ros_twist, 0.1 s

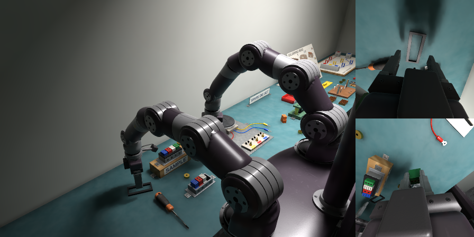R 509 -194 143, 0 -1 -100, -74 -67 1, 27. L 592 179 64, 0 0 -100, 90 -44 0, 72. Base. Camera -140 566 817, 66 -56 -50, -67 -75 -4

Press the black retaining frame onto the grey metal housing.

right_twist: {linear: {x: -0.098, y: 0.142, z: 0.025}, angular: {x: 0.05, y: 0.04, z: -0.75}}
right_gripper: {position: 0.000}
left_twist: {linear: {x: 0.000, y: 0.000, z: 0.000}, angular: {x: 0.00, y: 0.00, z: 0.00}}
left_gripper: {position: 0.072}
cmd_vel: {linear: {x: 0.000, y: 0.000}, angular: {z: 0.00}}
